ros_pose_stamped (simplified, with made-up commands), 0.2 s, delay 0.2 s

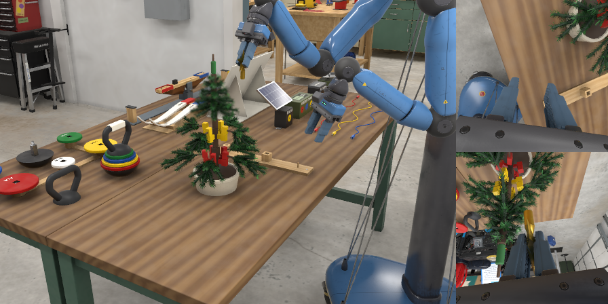R 602 66 433, 34 45 -82, -84 54 -6, 13. L 381 162 223, 37 -7 -93, 49 -84 25, 40. Base. Camera 663 1576 763, -1 -92 -39, -100 1 -1
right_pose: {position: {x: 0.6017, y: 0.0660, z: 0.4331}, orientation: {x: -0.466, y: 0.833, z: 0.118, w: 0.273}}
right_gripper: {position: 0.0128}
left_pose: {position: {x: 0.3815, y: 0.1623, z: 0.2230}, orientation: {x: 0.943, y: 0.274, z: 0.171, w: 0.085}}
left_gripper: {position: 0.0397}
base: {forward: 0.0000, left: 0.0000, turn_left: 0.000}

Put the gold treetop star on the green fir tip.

right_pose: {position: {x: 0.6616, y: 0.0806, z: 0.5239}, orientation: {x: -0.469, y: 0.823, z: 0.147, w: 0.283}}
right_gripper: {position: 0.0000}
left_pose: {position: {x: 0.3814, y: 0.1622, z: 0.2231}, orientation: {x: 0.943, y: 0.274, z: 0.170, w: 0.085}}
base: {forward: 0.0000, left: -0.0001, turn_left: 0.000}
